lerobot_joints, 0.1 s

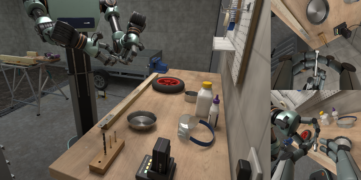R joints 57 -13 40 53 -90 45, 642 101 1222, -10 87 -49, 83 -20 -52, 19, tips 0 -19 145, 12 17 146, -12 17 147. L joints 33 2 94 28 -99 -158, 638 152 1186, 40 -43 -81, 91 28 30, 1, tips 0 11 129, 12 -7 130, -12 -7 130. Torso joints 918. Camera 1409 -112 1390, -86 35 -38, 38 93 0
{"right_j1.pos": 57.2, "right_j2.pos": -13.3, "right_j3.pos": 40.1, "right_j4.pos": 53.4, "right_j5.pos": -90.3, "right_j6.pos": 45.3, "right_grip.pos": 15, "right_thumb_x.pos": 0.0, "right_thumb_y.pos": -18.9, "right_thumb_z.pos": 145.2, "right_index_x.pos": 11.5, "right_index_y.pos": 17.4, "right_index_z.pos": 146.3, "right_middle_x.pos": -11.5, "right_middle_y.pos": 17.4, "right_middle_z.pos": 146.6, "left_j1.pos": 32.9, "left_j2.pos": 2.5, "left_j3.pos": 93.6, "left_j4.pos": 28.2, "left_j5.pos": -99.3, "left_j6.pos": -157.6, "left_grip.pos": 1, "left_thumb_x.pos": 0.0, "left_thumb_y.pos": 11.0, "left_thumb_z.pos": 128.7, "left_index_x.pos": 11.5, "left_index_y.pos": -6.8, "left_index_z.pos": 130.0, "left_middle_x.pos": -11.5, "left_middle_y.pos": -7.0, "left_middle_z.pos": 129.9, "t1.pos": 918.1}

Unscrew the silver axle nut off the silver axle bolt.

{"right_j1.pos": 56.7, "right_j2.pos": -13.3, "right_j3.pos": 40.9, "right_j4.pos": 53.8, "right_j5.pos": -90.2, "right_j6.pos": 73.0, "right_grip.pos": 16, "right_thumb_x.pos": 0.0, "right_thumb_y.pos": -18.3, "right_thumb_z.pos": 145.5, "right_index_x.pos": 11.5, "right_index_y.pos": 17.7, "right_index_z.pos": 146.5, "right_middle_x.pos": -11.5, "right_middle_y.pos": 17.7, "right_middle_z.pos": 146.7, "left_j1.pos": 32.9, "left_j2.pos": 2.5, "left_j3.pos": 93.7, "left_j4.pos": 28.3, "left_j5.pos": -99.3, "left_j6.pos": -157.6, "left_grip.pos": 0, "left_thumb_x.pos": 0.0, "left_thumb_y.pos": -2.4, "left_thumb_z.pos": 120.4, "left_index_x.pos": 11.5, "left_index_y.pos": 5.2, "left_index_z.pos": 122.6, "left_middle_x.pos": -11.5, "left_middle_y.pos": 6.8, "left_middle_z.pos": 120.1, "t1.pos": 918.1}
